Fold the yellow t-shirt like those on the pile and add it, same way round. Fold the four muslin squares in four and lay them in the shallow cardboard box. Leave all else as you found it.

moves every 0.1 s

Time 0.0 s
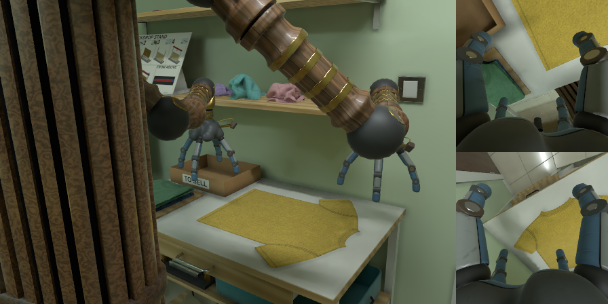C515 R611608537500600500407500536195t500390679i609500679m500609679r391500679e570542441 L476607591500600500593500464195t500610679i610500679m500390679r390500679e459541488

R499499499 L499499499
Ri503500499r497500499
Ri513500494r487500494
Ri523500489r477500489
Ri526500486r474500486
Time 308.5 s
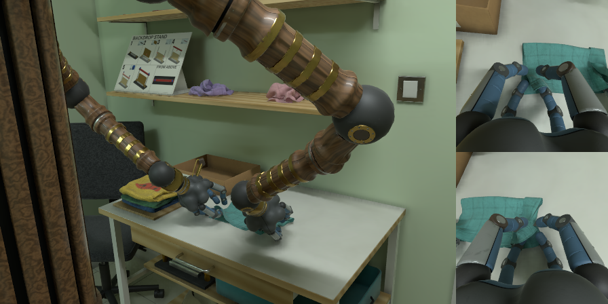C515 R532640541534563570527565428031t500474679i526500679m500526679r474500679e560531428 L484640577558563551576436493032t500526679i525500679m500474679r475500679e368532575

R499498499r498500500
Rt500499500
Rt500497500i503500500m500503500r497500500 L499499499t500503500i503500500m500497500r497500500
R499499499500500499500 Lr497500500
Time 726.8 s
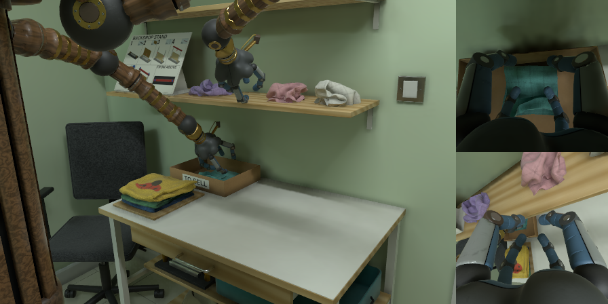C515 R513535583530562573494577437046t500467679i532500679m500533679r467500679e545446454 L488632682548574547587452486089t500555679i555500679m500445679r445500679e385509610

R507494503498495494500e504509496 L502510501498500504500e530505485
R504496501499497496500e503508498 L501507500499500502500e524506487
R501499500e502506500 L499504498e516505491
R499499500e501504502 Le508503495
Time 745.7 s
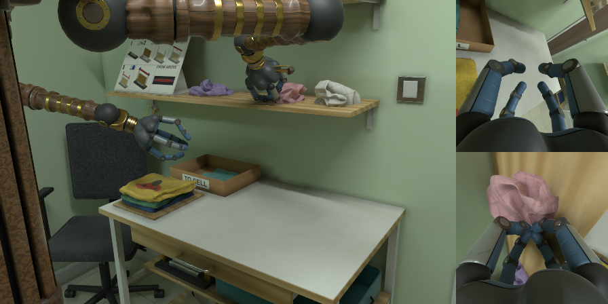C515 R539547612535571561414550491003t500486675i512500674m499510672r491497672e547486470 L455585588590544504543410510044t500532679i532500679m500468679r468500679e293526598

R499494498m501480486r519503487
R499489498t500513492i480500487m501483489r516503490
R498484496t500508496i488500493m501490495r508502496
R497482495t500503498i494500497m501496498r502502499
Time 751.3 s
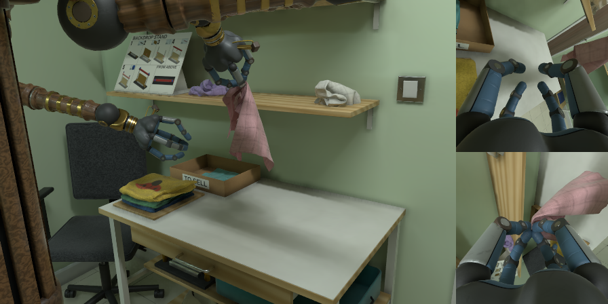C515 R506527557535571562414550491004t500486676i512501674m500510673r491499673e552469437 L455585588590544504543410510044t500532679i532500679m500468679r468500679e293525598

hold
Rm500494497
hold
hold
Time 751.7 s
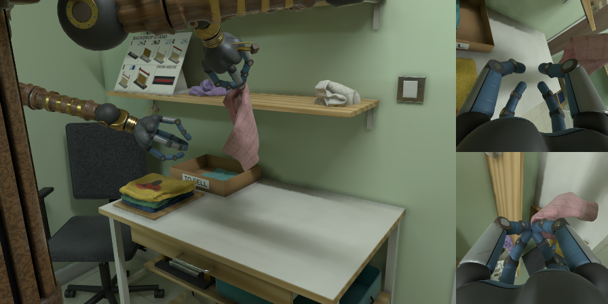C515 R506528556535571561414550491004t500486676i512501674m500510674r491499673e552470437 L455585588590544504543410510044t500532679i532500679m500468679r468500679e293525598

hold
hold
hold
hold
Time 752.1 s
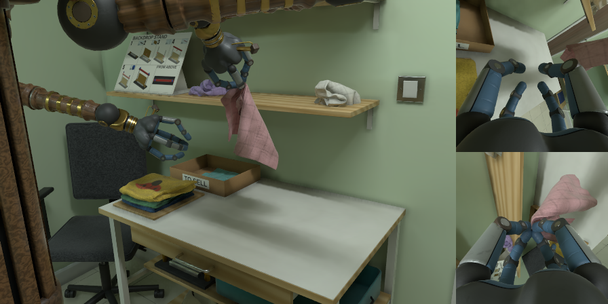C515 R506528556535571561414550491004t500486676i512501674m500510674r491498673e552470437 L455585588590544504543410510044t500532679i532500679m500468679r468500679e293525598

hold
hold
hold
hold
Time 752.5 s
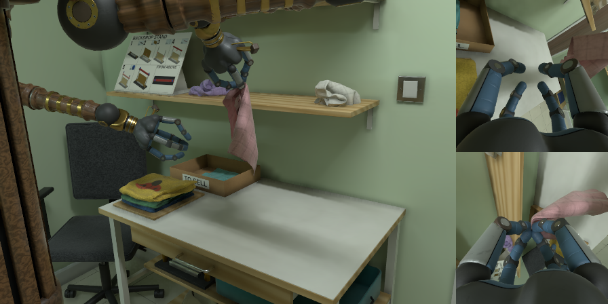C515 R506528556535571561414550491004t500486676i512501675m500510674r491498673e552470437 L455585588590544504543410510044t500532679i532500679m500468679r468500679e293525598

hold
hold
hold
hold
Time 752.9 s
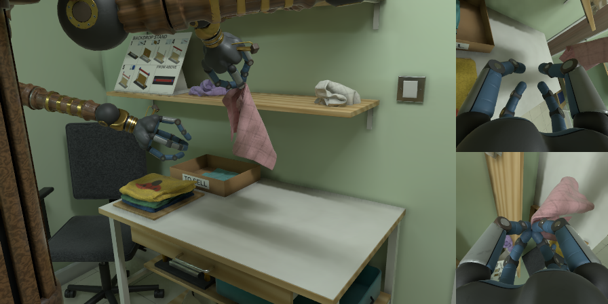C515 R506528556535571561414550491004t500486676i512501675m500510674r491498673e552470437 L455585588590544504543410510044t500532679i532500679m500468679r468500679e293525598

hold
hold
hold
hold
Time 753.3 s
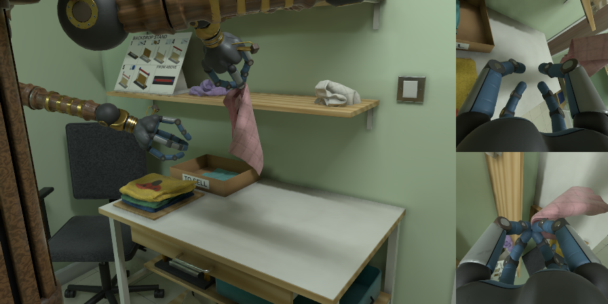C515 R506528556535571561414550491004t500486676i512501675m500510674r491498673e552470437 L455585588590544504543410510044t500532679i532500679m500468679r468500679e293525598

hold
hold
hold
hold
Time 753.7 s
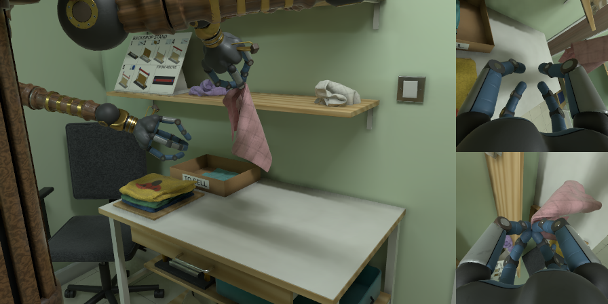C515 R506528556535571561414550491004t500486676i512501675m500510674r491498673e552470437 L455585588590544504543410510044t500532679i532500679m500468679r468500679e293525598

hold
hold
hold
hold
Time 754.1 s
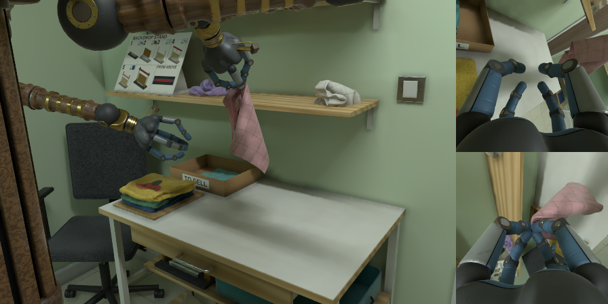C515 R506528556535571561414550491004t500486676i512501675m500510674r491498673e552470437 L455585588590544504543410510044t500532679i532500679m500468679r468500679e293525598

hold
hold
hold
hold
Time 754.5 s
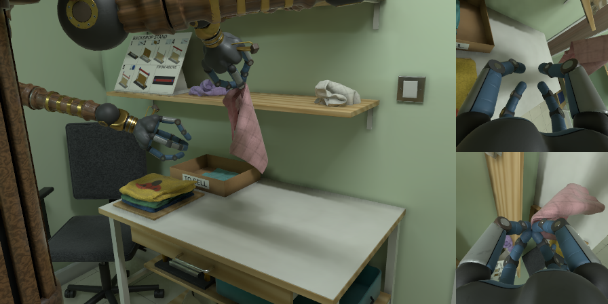C515 R506528556535571561414550491004t500486676i512501675m500510674r491498673e552470437 L455585588590544504543410510044t500532679i532500679m500468679r468500679e293525598

hold
hold
hold
hold
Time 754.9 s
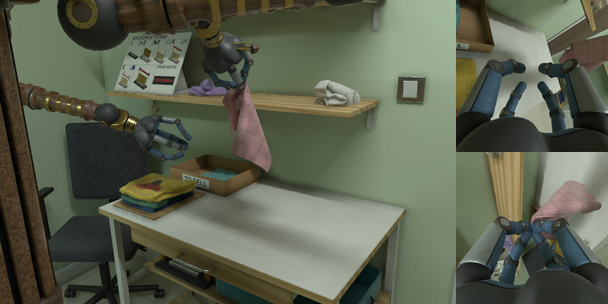C515 R506528556535571561414550491004t500486676i512501675m500510674r491498673e552470437 L455585588590544504543410510044t500532679i532500679m500468679r468500679e293525598

hold
hold
hold
hold
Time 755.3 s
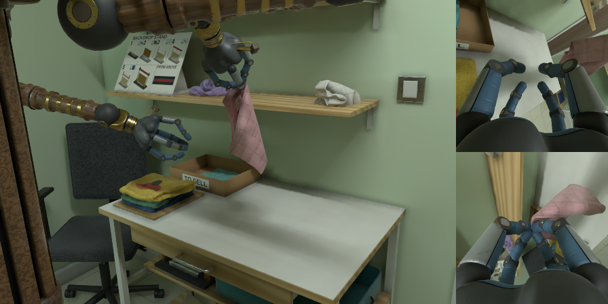C515 R506528556535571561414550491004t500486676i512501675m500510674r491498673e552470437 L455585588590544504543410510044t500532679i532500679m500468679r468500679e293525598

hold
hold
hold
hold
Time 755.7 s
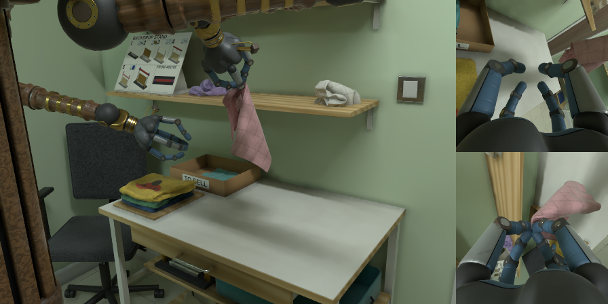C515 R506528556535571561414550491004t500486676i512501675m500510674r491498673e552470437 L455585588590544504543410510044t500532679i532500679m500468679r468500679e293525598

hold
hold
hold
hold
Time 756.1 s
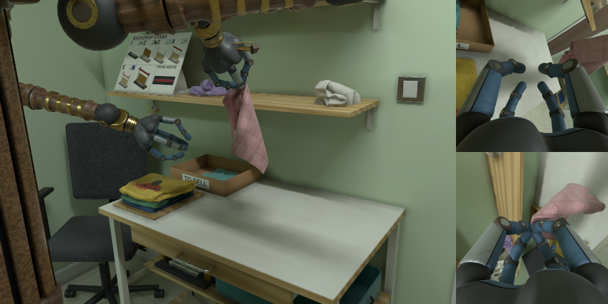C515 R506528556535571561414550491004t500486676i512501675m500510674r491498673e552470437 L455585588590544504543410510044t500532679i532500679m500468679r468500679e293525598

hold
hold
hold
hold
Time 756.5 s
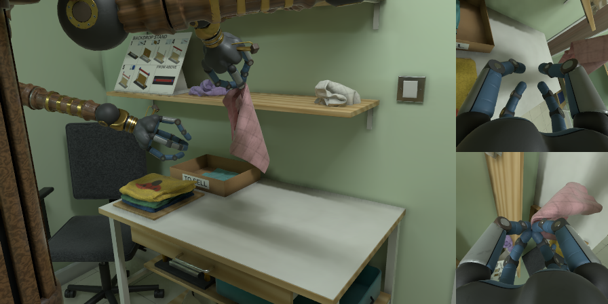C515 R506528556535571561414550491004t500486676i512501675m500510674r491498673e552470437 L455585588590544504543410510044t500532679i532500679m500468679r468500679e293525598

hold
hold
hold
hold
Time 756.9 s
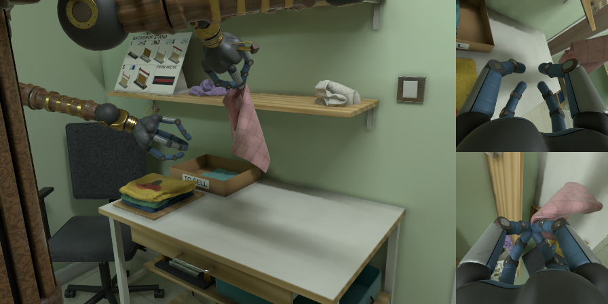C515 R506528556535571561414550491004t500486676i512501675m500510674r491498673e552470437 L455585588590544504543410510044t500532679i532500679m500468679r468500679e293525598

hold
hold
hold
hold
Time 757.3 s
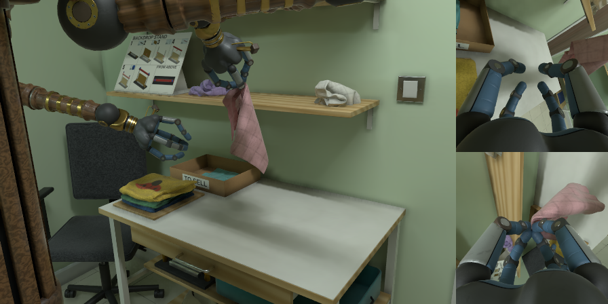C515 R506528556535571561414550491004t500486676i512501675m500510674r491498673e552470437 L455585588590544504543410510044t500532679i532500679m500468679r468500679e293525598

hold
hold
hold
hold
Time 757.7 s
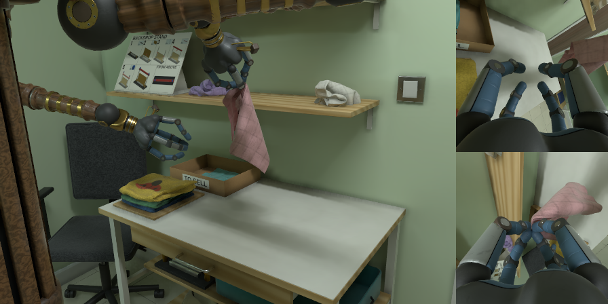C515 R506528556535571561414550491004t500486676i512501675m500510674r491498673e552470437 L455585588590544504543410510044t500532679i532500679m500468679r468500679e293525598

hold
hold
hold
hold
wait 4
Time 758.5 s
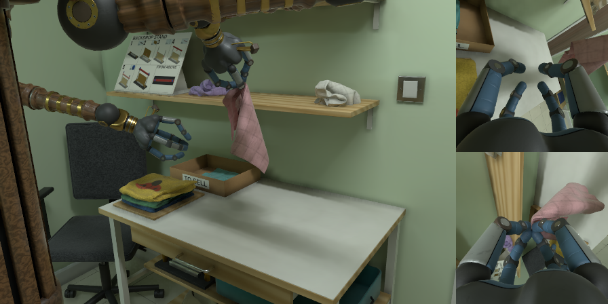C515 R506528556535571561414550491004t500486676i512501675m500510674r491498673e552470437 L455585588590544504543410510044t500532679i532500679m500468679r468500679e293525598

R498500502500502500500 L501498498498498499500
R496500506500504500500 L502496498495496499500e499514493
R494500510500505500500 L503495497493494498500e499519490
R493500513500507500500 L504493496492492497500t500501500i501500500m500499500r499500500e500523487
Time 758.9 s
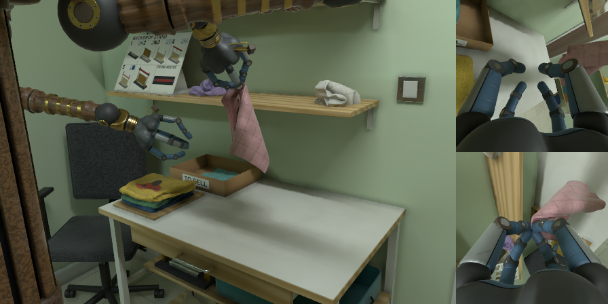C515 R505528559538571560413550495004t500486676i512501675m500510674r491498673e552470444 L457584588590542506541411519044t500532679i532500679m500468679r468500679e292531595

R492500515500508500500 L505492496491492497500e500525485
R492500515500507499500t500507497i491499495m500493496r506502497 L505493496491492498500
R493501514500507499500t500505498i493499496m500494497r505502498 L505493495491492498500
R493501513500508500500 L505492495491492497500t500501500i501500500m500499500r499500500
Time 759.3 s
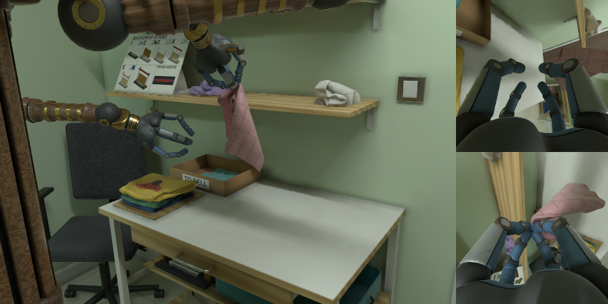C515 R502528566545571555414550505004t500486676i512501675m500510674r491498673e549470460 L459581587591540512534413536046t500533679i533500679m500467679r467500679e292541588

R493501513500508500500t500506497i492499496 L506492495491491497500
R493500514500507500500m500493496r506502497 L506493495491491497500t500501500i501500500m500499500r499500500
R493500514500507500500m500492496 L505493495491492497500i501500500r499500500
R493501514501507499500i491499495 L506492495491492497500
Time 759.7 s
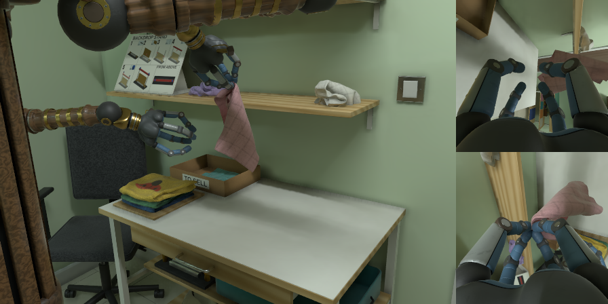C515 R499529572550571549415550515005t500486676i512501675m500511675r491499674e545471474 L462578585591538518524418552048t500534679i534500679m500466679r466500679e294553579

R493501514501507499500 L506492496491491497500
R492500514500507500500e488498528 L505492496491491498500t500501500i501500500m500499500r499500500e511527477
R492500514500507500500e485487528 L505493495491492498500
R493500513500507500500e484480526 L506493495491492497500m500499500
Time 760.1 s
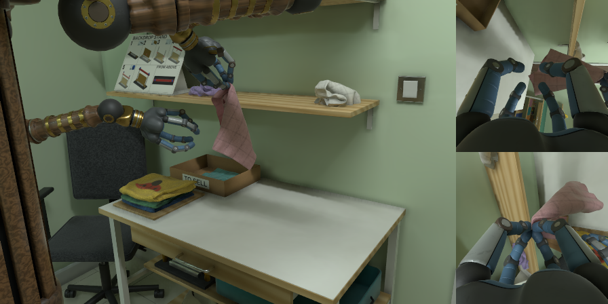C515 R496530579556570544417550525004t500487676i512501675m500510675r491498674e539469487 L464575584589538524513426566049t500535679i535500679m500466679r465500679e298565570

R494500512500507500500e485483523 L505493496492493497500
R495499511500506500500t500508496i489499494m500490494r508502495e487487519 L504494496493494498500t500501500i501500500m500499500r499500500
R496501507500504500500t500506496i491499495m500492495r506502496 L503496496495495499500
R497499504500502500500 L503496497497496499500
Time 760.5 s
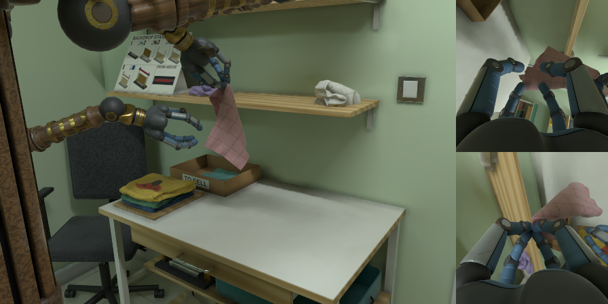C515 R494530584560570538420551532003t500487676i512502675m500510675r491499674e533463495 L466572583588537528504434575051t500536679i535500679m500465679r465500679e303572562

R499500501
Rt500507497
L500499498500500500500
hold
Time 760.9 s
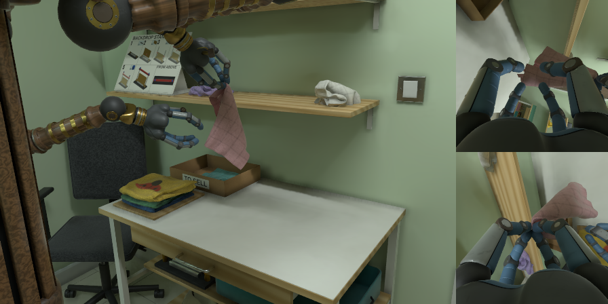C515 R493530585560571538420550532003t500487677i512502675m500510675r491499674e533463496 L467572583588537530502434575052t500536679i536500679m500464679r464500679e305573561

R499499499r507501497
Ri490498495 L499500499
Rm500491495
R500499498
